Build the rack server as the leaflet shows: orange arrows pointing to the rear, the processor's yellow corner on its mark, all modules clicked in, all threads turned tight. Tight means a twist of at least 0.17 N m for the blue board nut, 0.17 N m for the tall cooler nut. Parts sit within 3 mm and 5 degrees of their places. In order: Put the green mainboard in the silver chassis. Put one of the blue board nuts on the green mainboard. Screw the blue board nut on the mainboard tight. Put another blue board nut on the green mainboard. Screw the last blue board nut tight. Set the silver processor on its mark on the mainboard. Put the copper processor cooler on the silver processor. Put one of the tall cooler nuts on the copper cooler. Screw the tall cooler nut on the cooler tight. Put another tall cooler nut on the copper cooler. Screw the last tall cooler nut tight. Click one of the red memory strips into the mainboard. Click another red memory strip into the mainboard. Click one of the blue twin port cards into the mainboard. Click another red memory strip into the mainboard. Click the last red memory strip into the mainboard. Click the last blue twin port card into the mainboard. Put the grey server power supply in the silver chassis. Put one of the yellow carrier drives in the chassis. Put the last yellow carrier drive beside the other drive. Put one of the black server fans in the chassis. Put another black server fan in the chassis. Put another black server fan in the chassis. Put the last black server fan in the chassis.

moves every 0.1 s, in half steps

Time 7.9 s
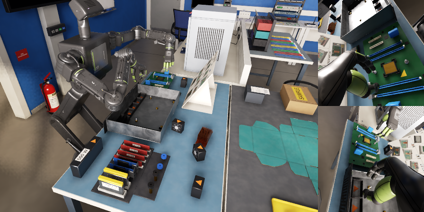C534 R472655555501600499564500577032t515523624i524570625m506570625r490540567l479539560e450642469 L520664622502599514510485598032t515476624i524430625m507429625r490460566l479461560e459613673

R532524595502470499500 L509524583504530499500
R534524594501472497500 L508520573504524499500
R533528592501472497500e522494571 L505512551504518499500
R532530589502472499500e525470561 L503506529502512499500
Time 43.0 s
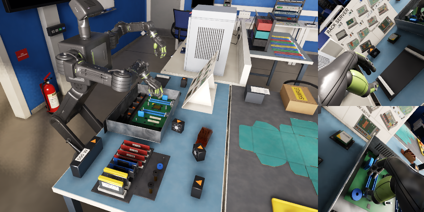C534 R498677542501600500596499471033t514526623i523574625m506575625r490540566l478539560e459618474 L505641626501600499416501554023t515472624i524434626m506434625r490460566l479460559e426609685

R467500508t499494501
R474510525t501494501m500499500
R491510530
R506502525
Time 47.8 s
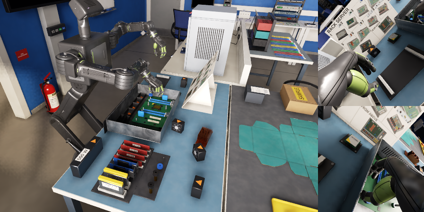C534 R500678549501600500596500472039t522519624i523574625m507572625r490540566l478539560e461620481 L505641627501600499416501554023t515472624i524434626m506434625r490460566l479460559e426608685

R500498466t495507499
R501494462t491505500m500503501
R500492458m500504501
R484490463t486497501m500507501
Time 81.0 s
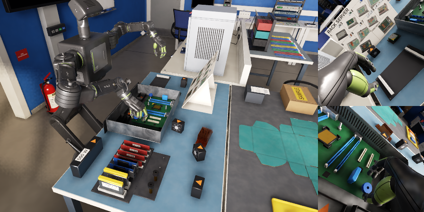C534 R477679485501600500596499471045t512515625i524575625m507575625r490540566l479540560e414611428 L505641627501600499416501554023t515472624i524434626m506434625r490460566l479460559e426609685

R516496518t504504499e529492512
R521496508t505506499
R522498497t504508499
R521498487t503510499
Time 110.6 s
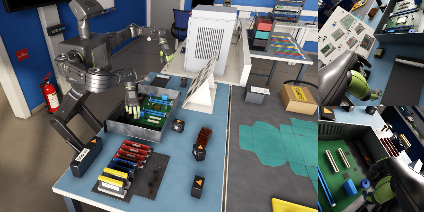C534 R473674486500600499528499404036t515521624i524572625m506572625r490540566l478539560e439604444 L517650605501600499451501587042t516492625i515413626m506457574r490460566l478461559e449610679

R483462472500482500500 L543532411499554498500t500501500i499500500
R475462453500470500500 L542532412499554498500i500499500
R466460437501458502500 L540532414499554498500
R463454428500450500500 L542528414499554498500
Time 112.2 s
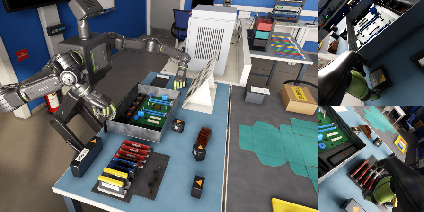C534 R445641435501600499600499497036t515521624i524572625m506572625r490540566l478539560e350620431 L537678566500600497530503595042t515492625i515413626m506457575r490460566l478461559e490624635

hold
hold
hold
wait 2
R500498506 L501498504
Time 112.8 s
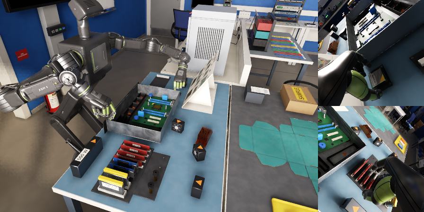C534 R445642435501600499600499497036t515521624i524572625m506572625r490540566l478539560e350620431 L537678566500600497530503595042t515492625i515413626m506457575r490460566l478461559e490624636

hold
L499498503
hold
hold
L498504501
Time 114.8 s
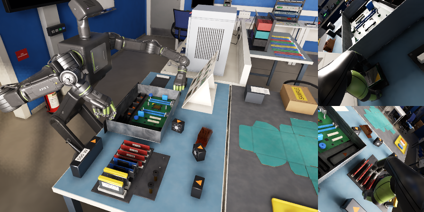C534 R445642436501600499600499497036t515521624i524572625m506572625r490540566l478539560e350620431 L537684566500600498530502595043t515493625i514414625m506457575r490460566l478461559e489627635

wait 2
L499498503i501499501
hold
Lt500496500i500506501
Li500505500
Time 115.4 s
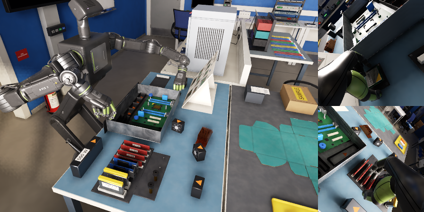C534 R445642436501600499600499497036t515521624i524572625m506572625r490540566l478539560e350620431 L537683566500600498530502595042t515493625i515414626m506457575r490460566l478461559e489627635

hold
Lt500497500i500504500
Lt500497500i500505500
Lt500497500
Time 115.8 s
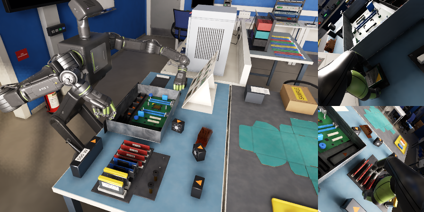C534 R445642436501600499600499497036t515521624i524572625m506572625r490540566l478539560e350620431 L537683566500600498530502595034t515488625i515422626m506457575r490460566l478461559e489627635

Lt500496500i500505500
Lt500496500i500506500
Lt500496500i500506500
Lt500496500i500506500
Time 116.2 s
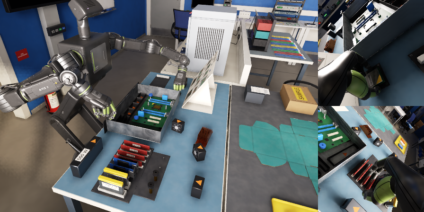C534 R445642436501600499600499497036t515521624i524572625m506572625r490540566l478539560e350620431 L537683566500600498530502595028t514484625i515427626m506457575r490460566l478461559e489627635

Lt500498499i500503499
Lt501493499i501508498m500500498r500500498l501499499
Lt501488498i501512497m500500497r500500497l501500497
Lt501486498i501513497m500500497
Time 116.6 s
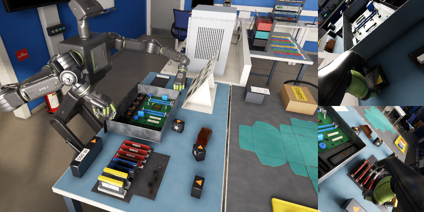C534 R445642436501600499600499497036t515521624i524572625m506572625r490540566l478539560e350620431 L537684566500600498530502595026t515484624i515428625m506457572r490460564l479461558e489627635

Lt501486498m500500497r500500497l501500497
Lt501486498m500500497r500500497l501499497
Lm500500497
Li502513497m500500497r500500497l500500498
Lm500500497r500500497l500500498
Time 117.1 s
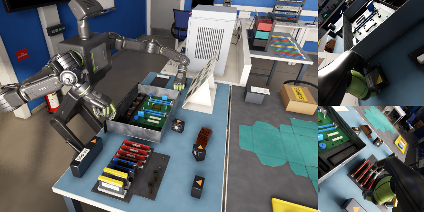C534 R445642436501600499600499497036t515521624i524572625m506572625r490540566l478539560e350620431 L537684566500600498530502595026t515483624i514428625m506456568r490460561l479460554e489627635

hold
Li502513498m500500497r500499497l500499498
hold
hold
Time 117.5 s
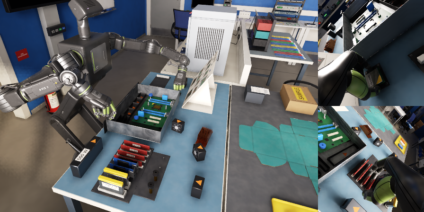C534 R445642436501600499600499497036t515521624i524572625m506572625r490540566l478539560e350620431 L537684566500600498530502595026t515483624i515429625m506456565r490459557l479460552e489627635

Lm500499498r499499499l500499499
L499496503
L499490503
L498480501m500499499r500498499l500499500
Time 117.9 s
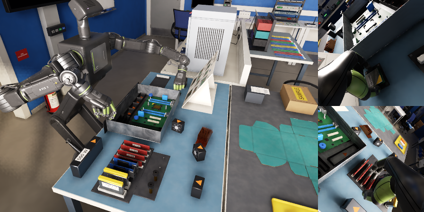C534 R445642436501600499600499497036t515521624i524572625m506572625r490540566l478539560e350620431 L537683566500600498530502595026t515483624i515429626m506455563r490459557l478459551e489627635

L497462499
L494442494
L486426481e505466503
L473422468e506462500
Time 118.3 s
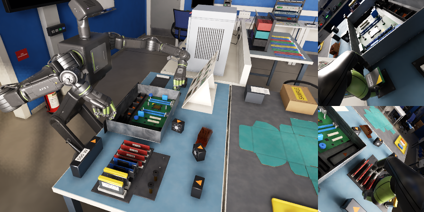C534 R445642436501600499600499497036t515521624i524572625m506572625r490540566l478539560e350620431 L535672564500600498530502595027t515483624i515429626m506455562r490457556l478458551e490622636

L462432451e510468491
L452452433
L444474421
L440494416
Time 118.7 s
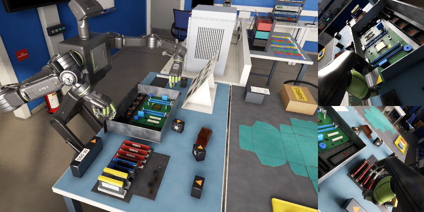C534 R445642436501600499600499497036t515521624i524572625m506572625r490540566l478539560e350620431 L526661550500600498530502595027t515483624i515429626m506455562r490457556l478458551e492617633

L439512418e513506460
L439526418e512508457
L441536420e512514450
L445542423e511516446
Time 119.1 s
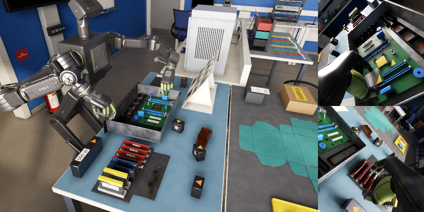C534 R445642436501600499600499497036t515521624i524572625m506572625r490540566l478539560e350620431 L513666531500600498530502595027t515483624i515429626m506455562r490457556l478458551e494619623

L450542434
L459536448500502500500
L473530467
L486518483498500501500
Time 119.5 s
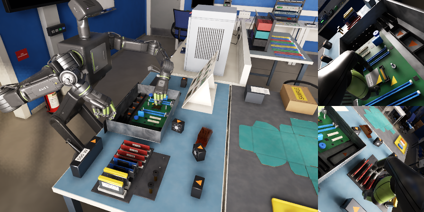C534 R445642436501600499600499497036t515521624i524572625m506572625r490540566l478539560e350620431 L504675519499600499531501595027t515483624i515429626m506455562r490457556l478458551e495623614

L492508496
hold
hold
hold
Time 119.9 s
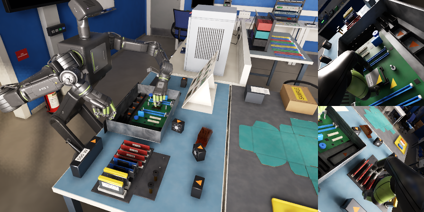C534 R445642436501600499600499497036t515521624i524572625m506572625r490540566l478539560e350620431 L503676518499600498531502595027t515483624i515429626m506455562r490457556l478458551e495624614

L499500503501498502500
L499502503501498504500
L499504503502498506500
L499506503502498506500
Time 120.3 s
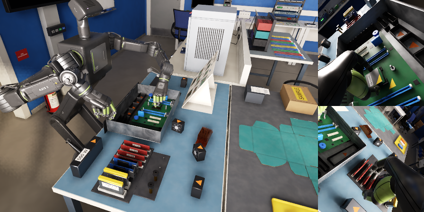C534 R445642436501600499600499497036t515521624i524572625m506572625r490540566l478539560e350620431 L503677518496600499529502596027t515483624i515429626m506455562r490457556l478458551e495624613

L499508503502496506500
L497508503502498506500
L497508503
L499506503
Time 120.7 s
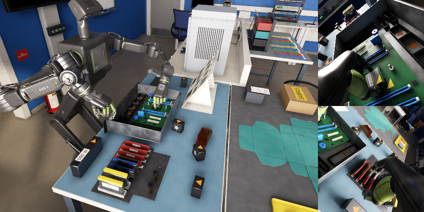C534 R445642436501600499600499497036t515521624i524572625m506572625r490540566l478539560e350620431 L503680518493600500528502596027t515483624i515429626m506455562r490457556l478458551e495626613

L500504500
hold
L497500499
L497498499
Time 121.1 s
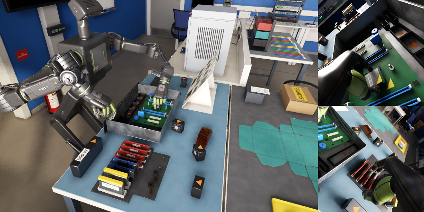C534 R445642436501600499600499497036t515521624i524572625m506572625r490540566l478539560e350620431 L503681518493600500528502596027t515483624i515429626m506455562r490457556l478458551e495626612

L497498499
hold
hold
L501498502
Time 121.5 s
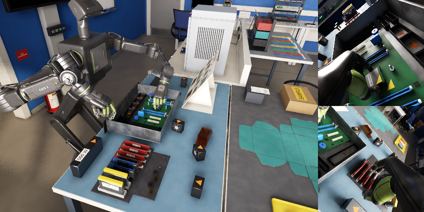C534 R445642436501600499600499497036t515521624i524572625m506572625r490540566l478539560e350620431 L503681517493600500528502596027t515483624i515429626m506455562r490457556l478458551e495626612

L503498503499498498500
L505498503
L503498503499498496500
L499500503498496492500
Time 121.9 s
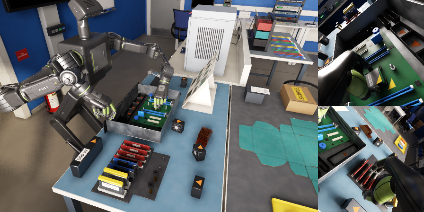C534 R445642436501600499600499497036t515521624i524572625m506572625r490540566l478539560e350620431 L504681517495600499526502596027t515483624i515428626m506455562r490457556l478458551e495626612

L499500503496492489500
L498500501496492489500e502486512
L499500503497496490500
L499500503498502494500
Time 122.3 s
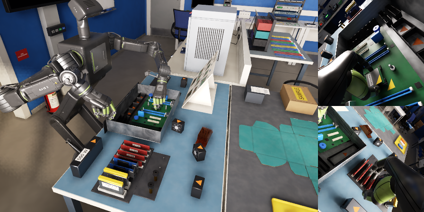C534 R445642436501600499600499497036t515521624i524572625m506572625r490540566l478539560e350620431 L503681517502600497523502597027t514483624i516429626m506455562r490457556l478458551e495624614

L499500504499506496500
L501502504499510496500
L502502506499510498500
L500502506499510498500
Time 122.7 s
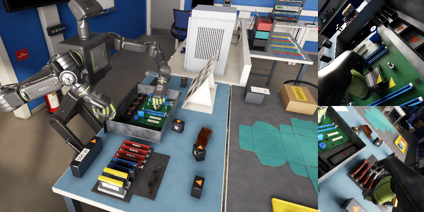C534 R445642436501600499600499497036t515521624i524572625m506572625r490540566l478539560e350620431 L504681517504600497530502595027t516483624i515428626m506455562r490457556l478458551e495625614

L500502506500508500500
hold
L499502504501498502500t499488498
L499502503501494504500
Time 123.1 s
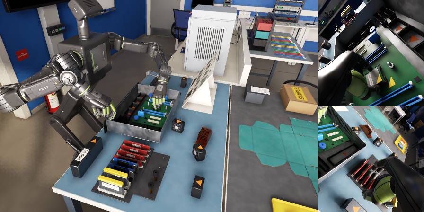C534 R445642436501600499600499497036t515521624i524572625m506572625r490540566l478539560e350620431 L503681518503600497531502595026t515483624i515428626m506455562r490457556l478458551e495625614

L499502503502494506500
L499502503501494504500
hold
hold
L499502503t501490499i501511498
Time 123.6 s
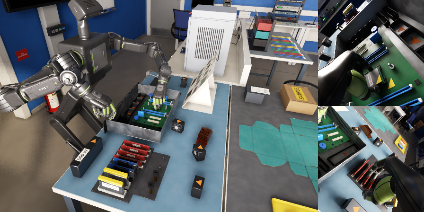C534 R445642436501600499600499497036t515521624i524572625m506572625r490540566l478539560e350620431 L503681518501600497527502596027t514483624i515428626m506455562r490457556l478458551e495625614

Lt500497500i500504500
Lt500501500i500499500
Lt500503500i500497500
Lt500505500i500495500
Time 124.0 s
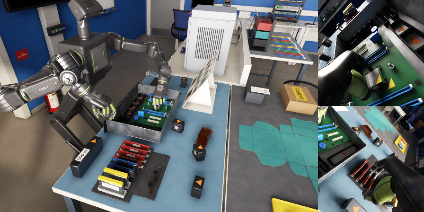C534 R445642436501600499600499497036t515521624i524572625m506572625r490540566l478539560e350620431 L503681517501600497527502596029t514485624i515426626m506455562r490457556l478458551e495625614

Lt500509500i500488499m500501505r500502504l501502503
L499500503t501510500i500488499m500502507r500501503l500501503
Lt501509500m500501508r500502507l500501504
Li500499500m500501507r500500504l500501502
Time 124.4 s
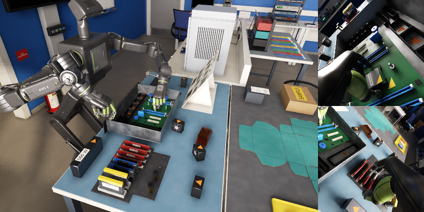C534 R445642436501600499600499497036t515521624i524572625m506572625r490540566l478539560e350620431 L504681517501600498527502596044t515494624i515414625m506456570r490459561l478459555e495625614

Lt501503500i500503500m500500505r500500504l501503504
Lt501501500r500500502l501502503
Lr500500502l501501503
Lt500498500r500500502
L499498503r500500502
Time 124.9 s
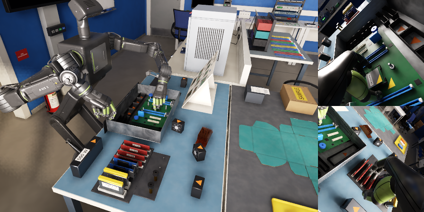C534 R445642436501600499600499497036t515521624i524572625m506572625r490540566l478539560e350620431 L503681517501600498527502596043t515495624i515417625m506456574r490459566l479462559e495625614

Lt500497500r500501501l500499501
Lt500496500
hold
Lt500497501
Lt500497501
hold
L499494503
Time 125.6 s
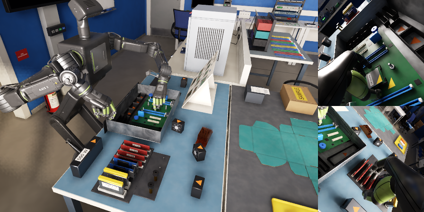C534 R445642436501600499600499497036t515521624i524572625m506572625r490540566l478539560e350620431 L503681518501600498527502596040t515492625i515417625m506456574r490460566l479461559e495625614

L499486503
L499474504t500498499
L499464511500498500500
L498458528500490500500
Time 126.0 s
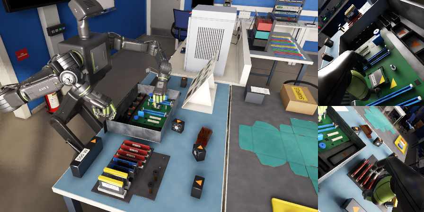C534 R445642436501600499600499497036t515521624i524572625m506572625r490540566l478539560e350620431 L503675519501600498526502597037t515489624i515417625m506456574r490460566l479461559e495623615

L498456549500484500500e496468554
L500456573500476500500e488464577
L499456590500470500500e477466595
L499458599501468502500e467472602
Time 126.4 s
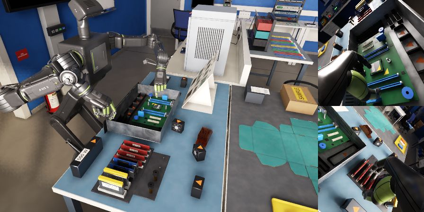C534 R445642436501600499600499497036t515521624i524572625m506572625r490540566l478539560e350620431 L504666535502600498507502600037t515489624i515417625m506456574r490460566l479461559e492616631

L500462601501466502500e459472599
L501466602501466502500
L499468603501466502500
L499468603500466500500
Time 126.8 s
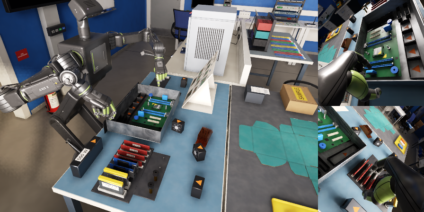C534 R445642436501600499600499497036t515521624i524572625m506572625r490540566l478539560e350620431 L504659558502600498481502598037t515489624i515417625m506456574r490460566l479461559e481611653

L499470605500464500500
L500470607501464502500
L499470605503466501500
L501472602503466501500
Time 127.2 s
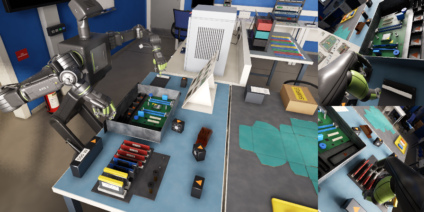C534 R445642436501600499600499497036t515521624i524572625m506572625r490540566l478539560e350620431 L504652581502600499455502589037t515489624i515417625m506456574r490460566l479461559e464610670

L501472602501466502500
L501472604501466502500
L501472604500464500500
L501472602500464500500
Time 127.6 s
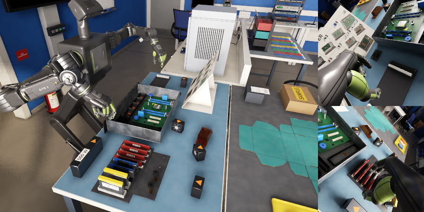C534 R445642436501600499600499497036t515521624i524572625m506572625r490540566l478539560e350620431 L504647603502600498433502574037t515489624i515417625m506456574r490460566l479461559e444610681

L502472602503466501500
R500498500 L502474594503468501500
L501476584501472502500
Re498500501 L502482560500480500500e464510505
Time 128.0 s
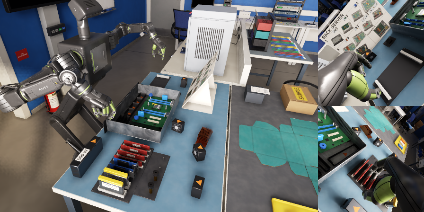C534 R445641436501600499600499497036t515521624i524572625m506572625r490540566l478539560e350620431 L504641623501600499418502557037t515489624i515417625m506456574r490460566l479461559e429611685

L503490537500488500500
L503496518
L502498506503498501500
hold
